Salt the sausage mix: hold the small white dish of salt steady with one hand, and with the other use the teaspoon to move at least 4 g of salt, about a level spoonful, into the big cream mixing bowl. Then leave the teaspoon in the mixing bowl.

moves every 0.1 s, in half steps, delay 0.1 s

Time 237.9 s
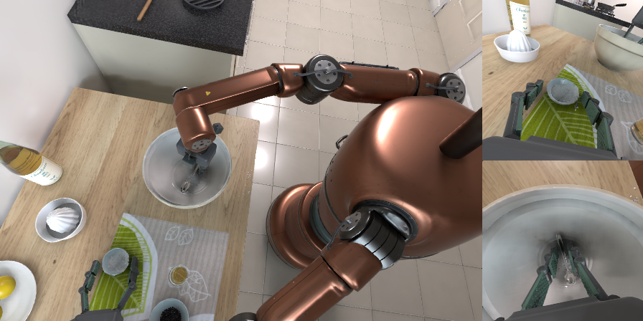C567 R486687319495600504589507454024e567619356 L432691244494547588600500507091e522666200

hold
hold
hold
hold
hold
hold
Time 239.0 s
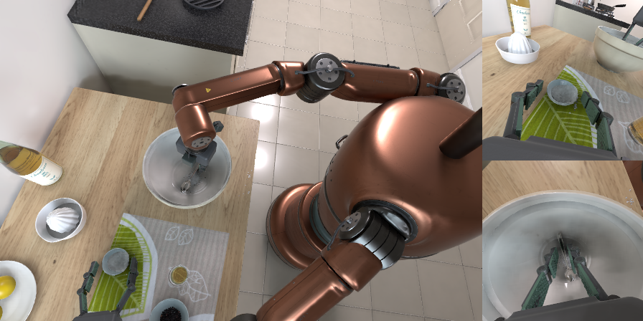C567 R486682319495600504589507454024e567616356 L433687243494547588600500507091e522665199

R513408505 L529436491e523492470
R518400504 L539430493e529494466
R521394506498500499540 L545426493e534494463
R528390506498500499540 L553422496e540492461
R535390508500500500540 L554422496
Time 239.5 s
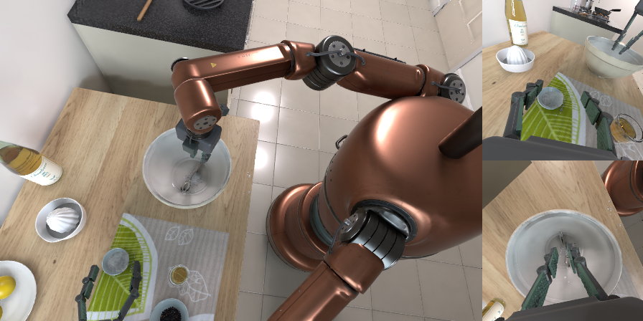C567 R489661320495600504589507454029e569604359 L440673241494547588600500507091e529663191

R545394510500500500540 L549434499
R553398513500500500540 L537452498
R558404515501500498538 L522472499
R561412513
R553430513 L504494501
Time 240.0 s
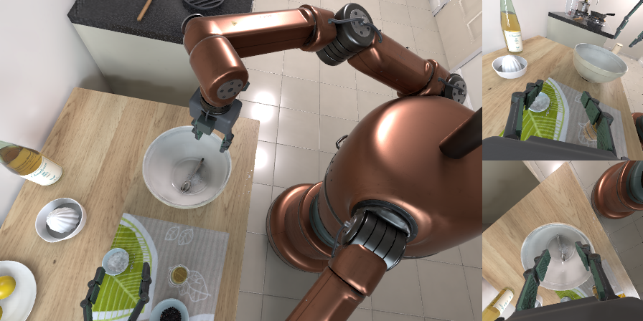C567 R500639322494600504589507454072e574590368 L448663240494547588600500507091e533661186

R542448509
R523472506
R512486502
hold
hold
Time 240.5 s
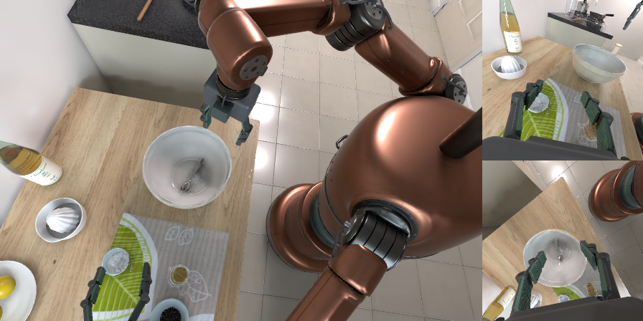C567 R505632323495600504589506454083e576586372 L448663240494547588600500507091e533661186

hold
hold
hold
hold
hold
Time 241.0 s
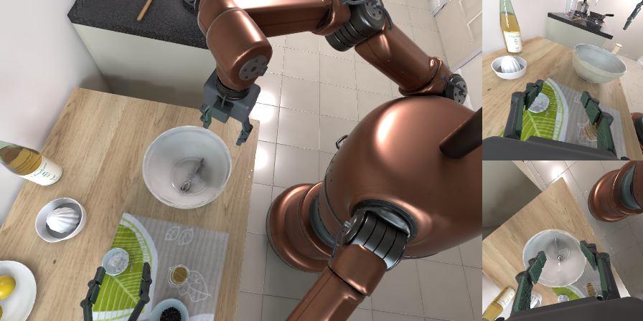C567 R506632323495600504589506454083e576586371 L448663240494547588600500507091e533661186

hold
hold
hold
hold
hold
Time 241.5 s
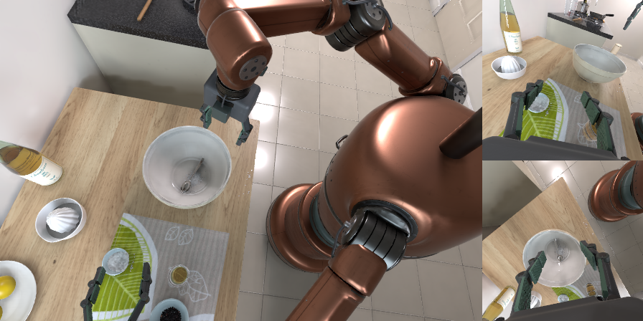C567 R506632323495600504589506454083e576586371 L448663240494547588600500507091e533661186

done
